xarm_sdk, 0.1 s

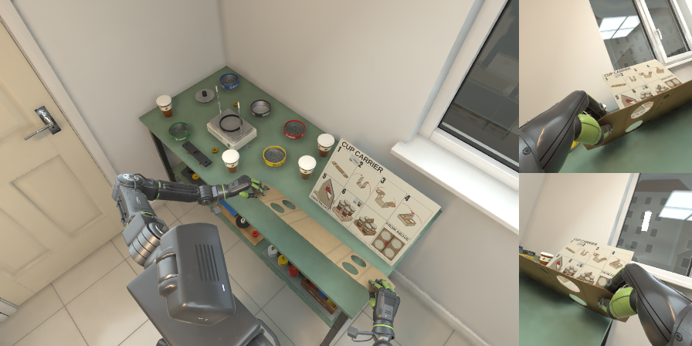R 505 -246 96, 53 58 -62, 69 15 71, 0, tips 16 38 124, 23 50 126, 5 50 125, -12 47 122, -27 49 109. L 496 277 96, 57 -54 -61, -67 12 -73, 0, tips 15 -40 124, 22 -52 125, 4 -52 125, -13 -47 122, -26 -48 108. Base. Camera -12 -273 1266, 40 43 -81, 71 -70 -3
right.set_servo_cartesian([504.6, -246.5, 96.1, 131.2, -18.6, 122.1])
right.set_gripper_position(0)
right.move_thumb(15.7, 38.4, 123.9)
right.move_index(22.6, 49.7, 125.5)
right.move_middle(5.0, 49.9, 125.1)
right.move_ring(-12.4, 47.4, 122.0)
right.move_little(-26.9, 48.7, 108.7)
left.set_servo_cartesian([495.7, 276.9, 95.9, -130.0, -17.2, -119.7])
left.set_gripper_position(0)
left.move_thumb(15.2, -40.2, 123.6)
left.move_index(22.1, -52.0, 125.4)
left.move_middle(4.1, -51.5, 125.0)
left.move_ring(-12.5, -46.5, 121.6)
left.move_little(-26.4, -47.5, 108.4)
base.move(0.0, 0.0, 0.0)

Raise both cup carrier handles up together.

right.set_servo_cartesian([503.6, -239.6, 101.7, 127.6, -14.1, 123.6])
right.move_thumb(18.3, 66.8, 110.3)
right.move_index(18.6, 32.2, 117.3)
right.move_middle(5.0, 42.8, 121.5)
right.move_ring(-12.4, 47.2, 121.9)
right.move_little(-27.2, 48.6, 108.7)
left.set_servo_cartesian([498.9, 283.3, 100.2, -126.6, -12.9, -122.5])
left.move_thumb(16.1, -64.1, 112.6)
left.move_index(20.0, -39.1, 119.6)
left.move_middle(4.1, -44.6, 121.1)
left.move_ring(-12.5, -47.5, 121.6)
left.move_little(-26.1, -46.8, 108.1)
